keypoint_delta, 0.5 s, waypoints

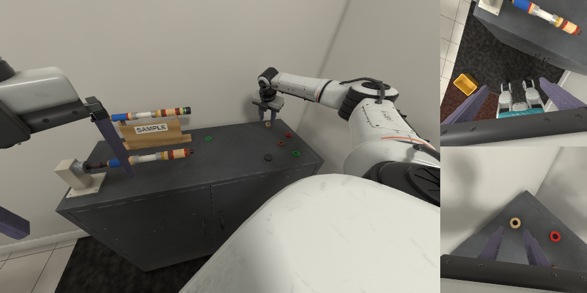R 243 403 684, 25 90 37, 78 4 -62, 48. L -214 207 129, 0 100 0, 72 0 70, 128. Head -44 40. Camera 456, 0 65 76, 100 0 0

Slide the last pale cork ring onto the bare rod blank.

R513519518519485521524479527 L500499500499500499499500499 E500500
